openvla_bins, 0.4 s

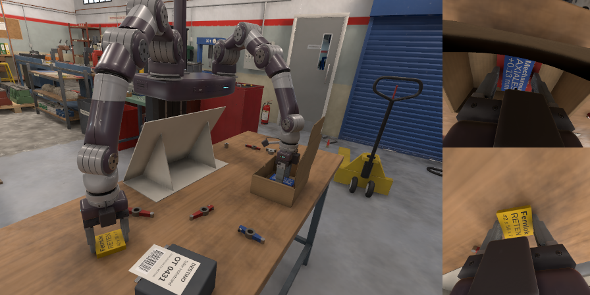R -281 233 585, -7 93 37, -84 14 -52, 64. L 241 122 917, -7 93 36, -54 27 -80, 70. Base. Camera 463, 7 -93 -36

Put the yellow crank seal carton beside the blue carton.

132 104 119 129 128 128 146 129 108 119 128 128 128 190 128 128 128
